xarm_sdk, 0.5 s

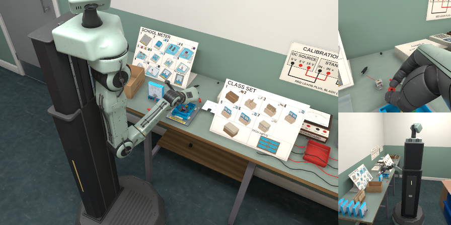R 212 508 882, -32 55 -77, 75 65 16, 1, tips 21 42 148, 22 71 150, 8 54 76, -13 52 68. Base. Camera 626 -711 1947, -29 67 -68, 91 42 2
arm.set_servo_cartesian([211.7, 508.2, 882.2, 168.5, -38.1, 138.0])
arm.set_gripper_position(6)
arm.move_thumb(20.8, 42.3, 148.1)
arm.move_index(21.9, 70.9, 149.9)
arm.move_middle(8.4, 53.6, 76.1)
arm.move_ring(-13.5, 52.0, 67.6)
base.move(0.0, 0.0, 0.0)

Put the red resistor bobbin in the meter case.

arm.set_servo_cartesian([200.9, 480.6, 849.3, 176.5, -35.3, 140.1])
arm.set_gripper_position(0)
arm.move_thumb(22.3, 53.8, 145.1)
arm.move_index(23.4, 59.5, 146.9)
arm.move_middle(8.4, 54.2, 75.6)
arm.move_ring(-13.5, 51.3, 67.7)
base.move(0.1, 0.0, 0.0)
